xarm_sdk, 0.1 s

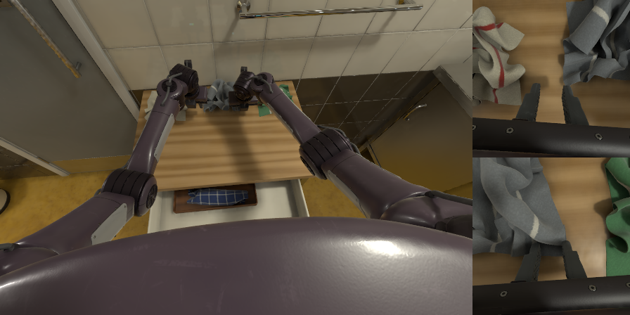R 709 -94 141, 39 0 -92, -1 -100 0, 29. L 698 94 189, 37 0 -93, -13 -99 -5, 30. Base. Camera 120 -7 786, 47 -5 -88, -11 -99 0
right.set_servo_cartesian([709.3, -93.7, 141.2, -179.7, -22.8, -0.4])
right.set_gripper_position(223)
left.set_servo_cartesian([698.3, 93.8, 188.5, -177.1, -21.6, -8.5])
left.set_gripper_position(228)
base.move(0.0, 0.0, 0.0)

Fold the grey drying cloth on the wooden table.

right.set_servo_cartesian([706.5, -96.7, 134.1, -180.1, -22.1, -0.4])
left.set_servo_cartesian([698.6, 93.5, 188.5, -177.1, -21.6, -8.5])
